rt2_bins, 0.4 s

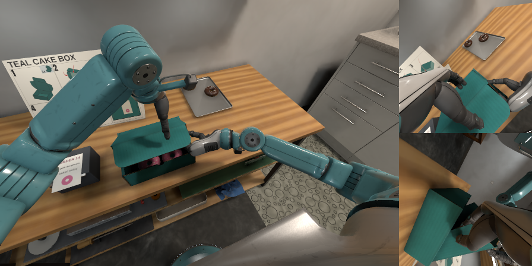R 485 -104 107, 89 36 -27, -38 93 0, 1, tips 14 29 124, 22 45 124, 5 44 124. L 471 -51 209, -22 -1 -97, -97 11 22, 85, tips 15 3 124, 21 -97 125, 4 -96 125. Base. Camera 155 -29 536, 59 -23 -77, -37 -93 0

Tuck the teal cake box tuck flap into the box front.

0 128 128 128 128 128 128 255 127 130 127 128 127 127 128 127 127 128 116 110 132 130 130 29 128 128 128 128 128 128 128 128 128 128 128 128
